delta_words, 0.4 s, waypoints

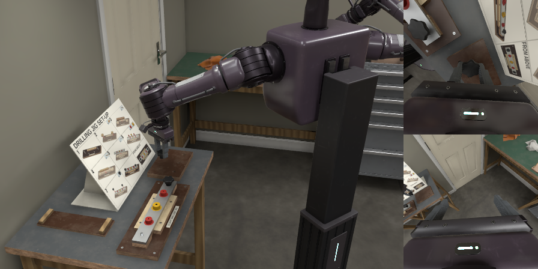R 528 452 1733, -58 66 48, 68 7 73, 110. L -170 859 1444, -1 100 0, -68 -1 73, 36. Base. Camera 968, 0 47 88, 100 1 0

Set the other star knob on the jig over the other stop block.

R left 1 tipaway 0 L left 11 up 10 near 143 ccw 13 close 11 B500500500
